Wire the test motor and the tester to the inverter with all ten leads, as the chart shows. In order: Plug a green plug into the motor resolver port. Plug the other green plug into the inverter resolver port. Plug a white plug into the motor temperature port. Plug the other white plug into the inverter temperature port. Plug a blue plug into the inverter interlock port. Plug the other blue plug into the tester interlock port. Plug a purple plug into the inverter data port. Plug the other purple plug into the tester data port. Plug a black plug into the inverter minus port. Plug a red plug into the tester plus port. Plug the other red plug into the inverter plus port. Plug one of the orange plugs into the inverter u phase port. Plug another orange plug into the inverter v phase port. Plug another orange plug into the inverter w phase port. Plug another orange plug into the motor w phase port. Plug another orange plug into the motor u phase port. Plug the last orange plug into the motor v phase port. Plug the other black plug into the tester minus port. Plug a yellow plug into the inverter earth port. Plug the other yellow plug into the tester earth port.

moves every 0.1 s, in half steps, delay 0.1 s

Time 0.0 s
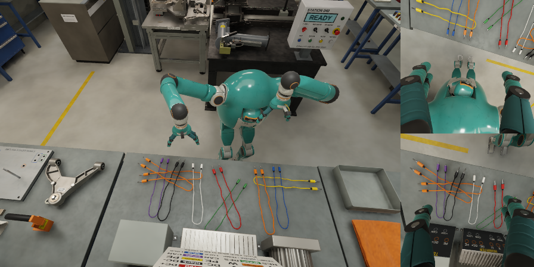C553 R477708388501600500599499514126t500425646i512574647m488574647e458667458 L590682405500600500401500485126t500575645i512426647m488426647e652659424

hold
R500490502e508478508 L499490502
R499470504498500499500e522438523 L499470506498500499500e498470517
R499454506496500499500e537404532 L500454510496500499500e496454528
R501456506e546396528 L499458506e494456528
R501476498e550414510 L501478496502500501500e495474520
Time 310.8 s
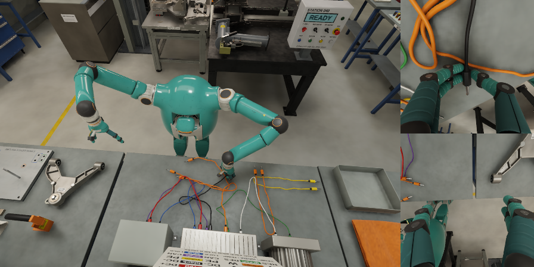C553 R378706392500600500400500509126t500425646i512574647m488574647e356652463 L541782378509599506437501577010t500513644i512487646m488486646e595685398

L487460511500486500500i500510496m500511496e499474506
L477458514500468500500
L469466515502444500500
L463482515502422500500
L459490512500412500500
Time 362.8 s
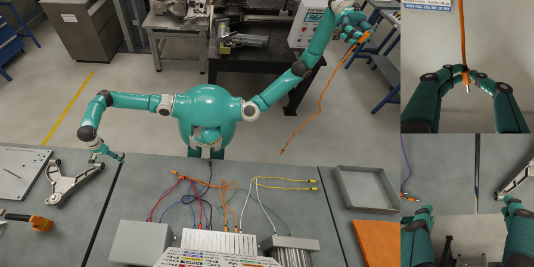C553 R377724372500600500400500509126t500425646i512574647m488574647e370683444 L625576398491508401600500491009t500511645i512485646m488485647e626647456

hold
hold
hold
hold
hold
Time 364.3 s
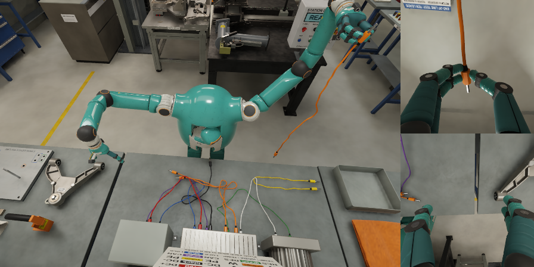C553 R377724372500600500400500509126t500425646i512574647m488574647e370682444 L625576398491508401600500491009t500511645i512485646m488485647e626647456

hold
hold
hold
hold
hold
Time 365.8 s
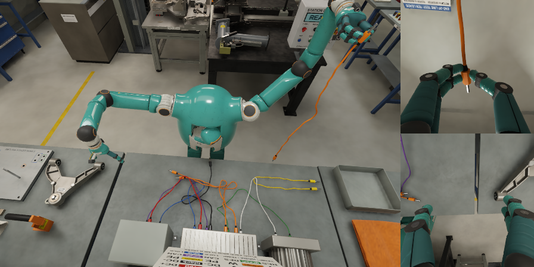C553 R377724372500600500400500509126t500425646i512574647m488574647e370683444 L625576398491508401600500491009t500511645i512485646m488485647e626647456

hold
hold
hold
hold
hold
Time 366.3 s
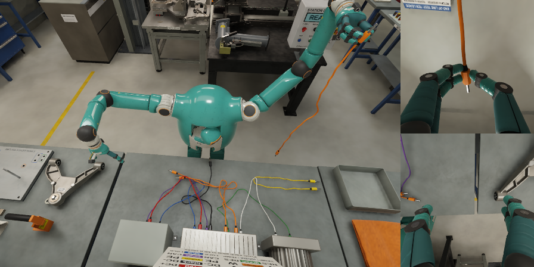C553 R377724372500600500400500509126t500425646i512574647m488574647e370682444 L625576398491508401600500491009t500511645i512485646m488485647e626647456

hold
hold
hold
hold
hold
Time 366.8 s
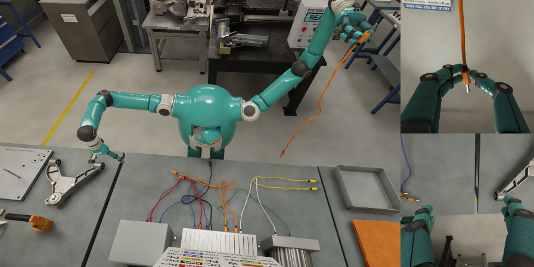C553 R377724372500600500400500509126t500425646i512574647m488574647e370682444 L625576398491508401600500491009t500511645i512485646m488485647e626647456

hold
hold
hold
hold
hold
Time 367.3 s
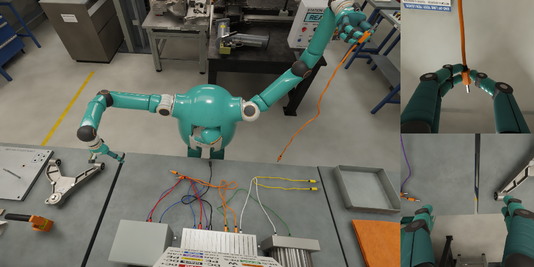C553 R377724372500600500400500509126t500425646i512574647m488574647e370683444 L625576398491508401600500491009t500511645i512485646m488485647e626647456

hold
hold
hold
hold
hold
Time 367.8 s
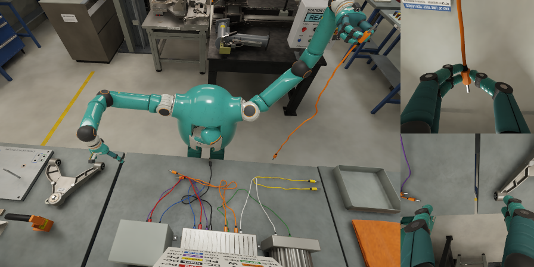C553 R377724372500600500400500509126t500425646i512574647m488574647e370682444 L625576398491508401600500491009t500511645i512485646m488485647e626647456

hold
hold
hold
hold
hold
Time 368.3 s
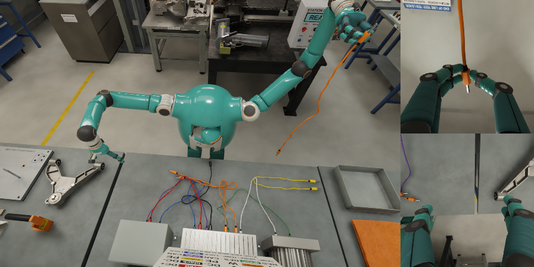C553 R377724372500600500400500509126t500425646i512574647m488574647e370682444 L625576398491508401600500491009t500511645i512485646m488485647e626647456

hold
hold
hold
hold
hold
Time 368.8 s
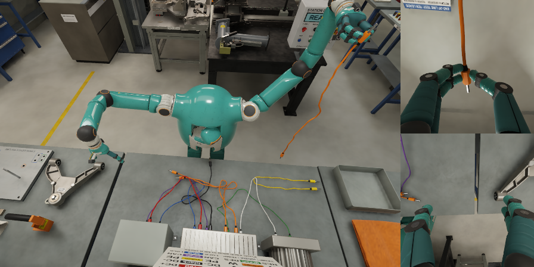C553 R377724372500600500400500509126t500425646i512574647m488574647e370683444 L625576398491508401600500491009t500511645i512485646m488485647e626647456

hold
hold
hold
L507500485498500499500
L516502466497498500500
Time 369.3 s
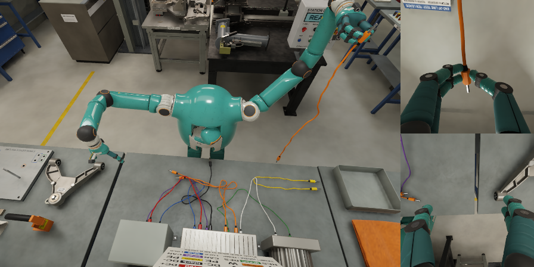C553 R377724372500600500400500509126t500425646i512574647m488574647e370682444 L625576398491508401600500491009t500511645i512485646m488485647e626647456

L527504441497494500500
L534504426499490502500
L535504419500486500500
L535502419498482499500
L535502419497478500500
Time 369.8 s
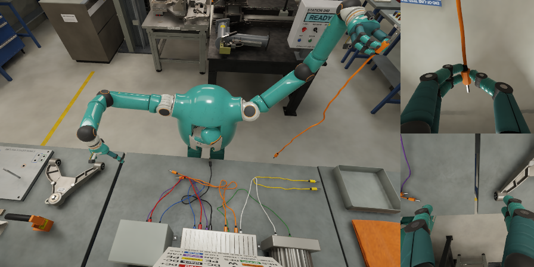C553 R377724372500600500400500509126t500425646i512574647m488574647e370682444 L632577382498506400600500498009t500511645i512485646m488485647e629648451

L535504419497476500500
L533504418497476500500
L535504419497476500500
L535502419497478500500
L535502419497480500500
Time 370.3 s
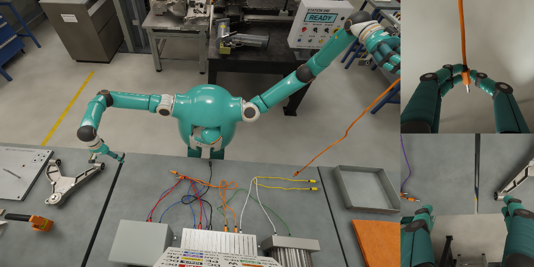C553 R377724372500600500400500509126t500425646i512574647m488574647e370682444 L642578360519504402598500519009t500511645i512485646m488485647e628645445

L537504421498482499500
L537508421498486499500
L531520424497492500500
L524536429497496500500
L512558447500498500500e529528488
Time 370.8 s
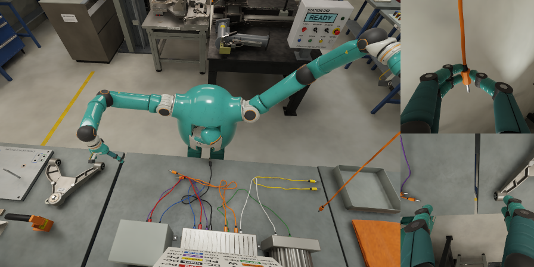C553 R377724372500600500400500509126t500425646i512574647m488574647e370682444 L652580338533503406594500533009t500511645i512485646m488485647e623640435

L496574465
L483582483
L475584492503502500500
L470584495510506503500
L469582497516508506500
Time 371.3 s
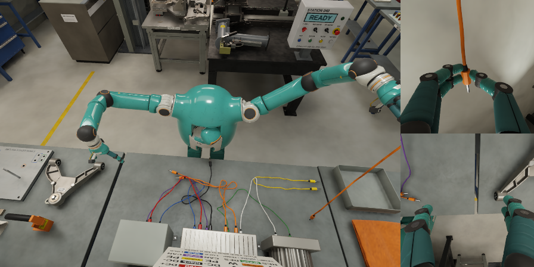C553 R377724372500600500400500509126t500425646i512574647m488574647e370683444 L651600329534503406594500534009t500511645i512485646m488485647e634651436

L465580501520510507500
L462578504526514507500
L457574508530516508500
L452570509533516507500
L450568509533516507500
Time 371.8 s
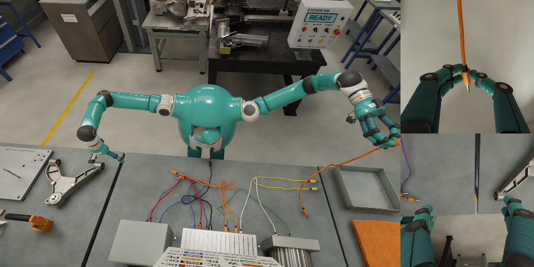C553 R377724372500600500400500509126t500425646i512574647m488574647e370683444 L641622329523524406597500523009t500511645i512485646m488485647e638657440

L447566510534516506500
L446566511534516506500
L446568511534516503500
L448566511533516502500
L450566512533516502500
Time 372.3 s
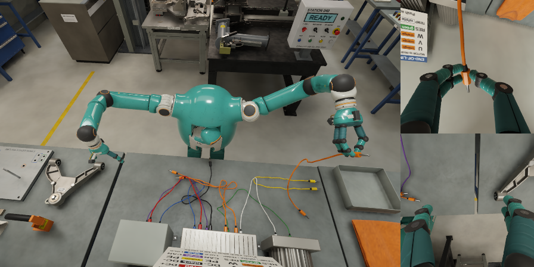C553 R377724372500600500400500509126t500425646i512574647m488574647e370683444 L626641332508553416600500509009t500511645i512485646m488485647e638657437

L449568514530516502500
L447568513528514501500
L447568515526512501500
L447568515521510500500t500480490i500515494m500518492
L449568514517508499500t500483492i500512495m500516494
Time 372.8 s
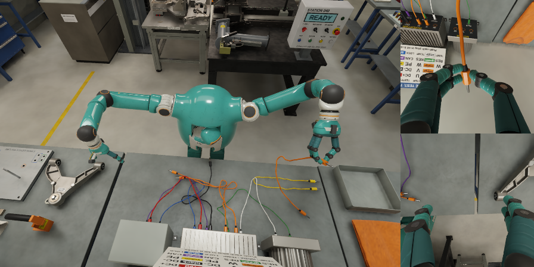C553 R377724372500600500400500509126t500425646i512574647m488574647e370683444 L612660336497574433600500496009t500511645i512485646m488485647e638658433

L451566514514506499500t500481491i500514494m500518493
L461550511507504501500t500484493i500512495m500515494
L474532509t500482491i500514494m500517493
L488516505t500483492i500512495m500516494
Lt500484493m500515494
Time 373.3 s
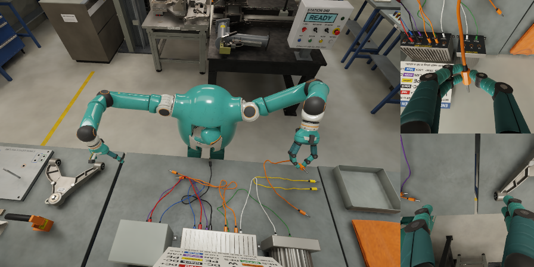C553 R377724372500600500400500509126t500425646i512574647m488574647e370683444 L600675339495580440600500491009t500512645i512485646m488485647e638658433

L500500500
hold
hold
hold
hold
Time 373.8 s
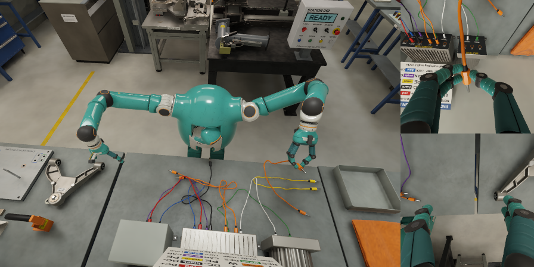C553 R377724372500600500400500509126t500425646i512574647m488574647e370683444 L600676340495580441600500491009t500512645i512485646m488485647e638658434

hold
hold
Le507512485
Le514524475
L500500500501500498500e513526472
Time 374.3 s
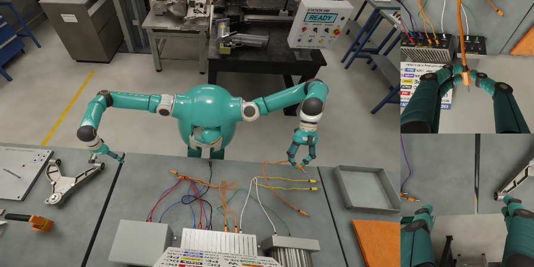C553 R377724372500600500400500509126t500425646i512574647m488574647e370683444 L600676340495580441600500491009t500512645i512485646m488485647e639659433

Le511524475
Le510520479
hold
Le506514487
L498504499
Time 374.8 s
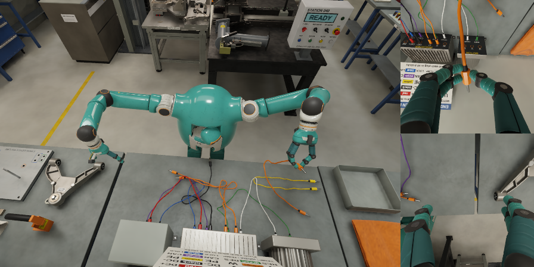C553 R377724372500600500400500509126t500425646i512574647m488574647e370682445 L600676340495580441600500491009t500512645i512485646m488485647e642664428

L490514497
L478532495503500500500
L461560493511502499500
L448584487517504499500
L436602482523504498500
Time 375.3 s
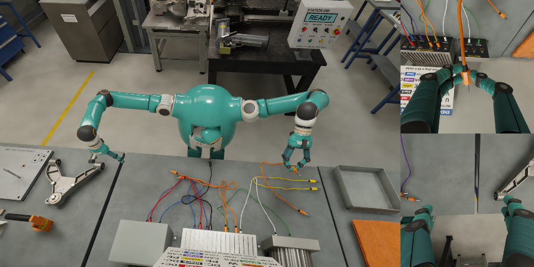C553 R377724373500600500400500509126t500425646i512574647m488574647e370682444 L595683339495583444600500491009t500512645i512485646m488485647e642667422

L429610481527504497500e489552393
L426612481527506497500
L426610481527506497500t500483492i500513495m500516494
L429614481527504497500t500484492i500512495m500515494
L430614477527504497500
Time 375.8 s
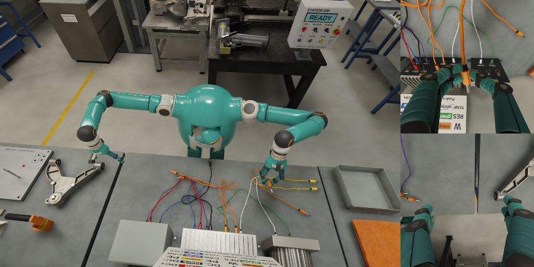C553 R377724372500600500400500509126t500425646i512574647m488574647e370683444 L576713334495593465599500486009t500512645i512485646m488485647e638681395

L432614468528504495500
L437612457527504497500t500483492i500513495m500516494e434560420
L451606437518504497500t500481490i500514494m500518492e437548435
L467594419510502498500t500479489i500516493m500520491e438544447
L480576409t500478488i500517493e441538455
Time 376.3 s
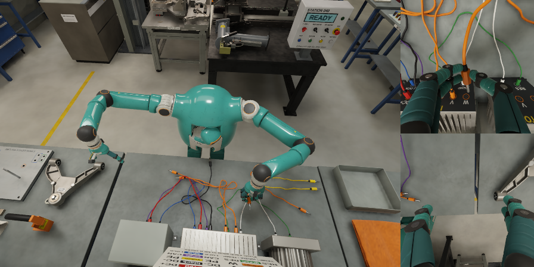C553 R377724372500600500400500509126t500425646i512574647m488574647e370682444 L559744324498599488598500482009t500512645i512485646m488485647e622697372

L489552409500500500500
L495528429
L498508453
L501498474t500481490i500515494m500518492
L501498490t500485493i500512495m500515494
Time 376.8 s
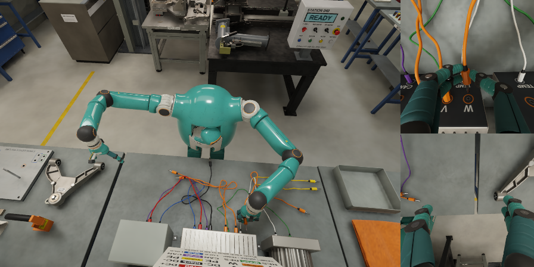C553 R377724372500600500400500509126t500425646i512574647m488574647e370683444 L556757304499600491598500482009t500511645i512485646m488485647e608704363

hold
hold
hold
hold
hold
L502498494502508501500
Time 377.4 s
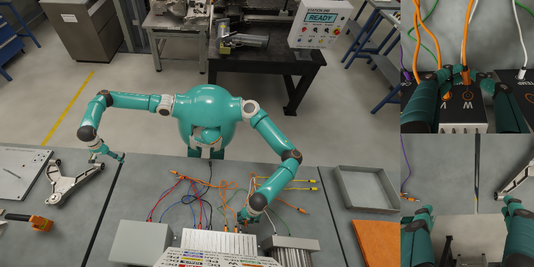C553 R377724372500600500400500509126t500425646i512574647m488574647e370683444 L556757303498600490598500482009t500512645i512485646m488485647e608704362

L503496490503516500500
L500498487
L499500486500504500500
L499500483
L499498483
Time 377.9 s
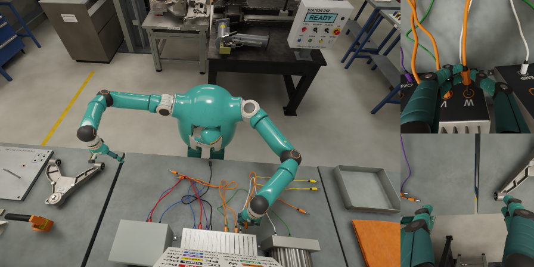C553 R377724372500600500400500509126t500425646i512574647m488574647e370683444 L556756300498600492597500475009t500512645i512485646m488485647e606704361

L499498489
hold
hold
L500500500
hold
